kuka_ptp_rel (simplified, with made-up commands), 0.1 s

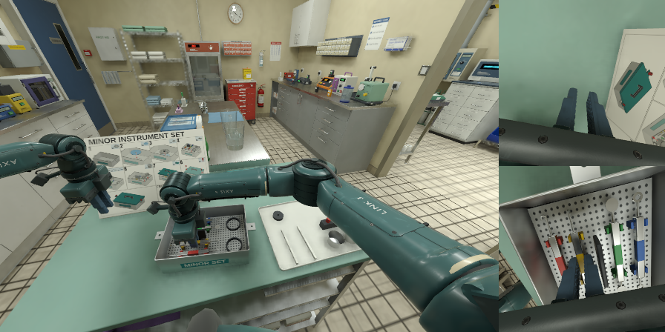R joints 80 1 -93 79 -99 85 -5, 432 78 54, 0 1 -100, 99 -10 0, 9. L joints 103 44 -115 71 -76 78 107, 562 337 124, 1 0 -100, 99 -11 1, 16. Torso joints 430. Base. Camera 116 -19 517, 81 -18 -56, -22 -98 0

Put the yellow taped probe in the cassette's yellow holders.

R: PTP_REL {A1 -0.06, A2 -0.06, A3 -0.04, A4 -0.11, A5 -0.03, A6 -0.05, A7 -0.04}
R: GRIP(0.0)
L: PTP_REL {A1 -0.02, A2 -0.04, A3 0.01, A4 -0.07, A5 0.02, A6 0.01, A7 -0.04}
